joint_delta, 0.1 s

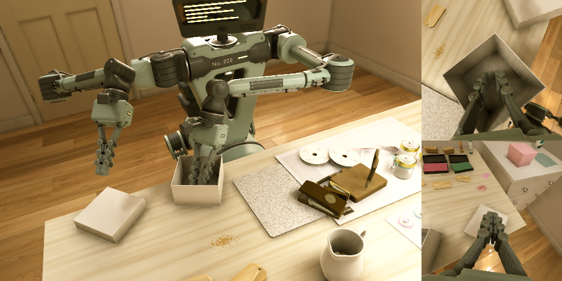R joints 95 102 -69 139 -118 89 66, 440 -469 136, 65 -42 -64, -55 -84 0, 0. L joints 93 -2 -84 95 -107 74 44, 474 -256 29, 29 -40 -87, -82 -57 0, 16. Torso joints 175. Camera 1090 -404 609, -78 24 -58, 36 93 -9

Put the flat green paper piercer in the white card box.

R500500500500500500500501 L506499506498506505498500
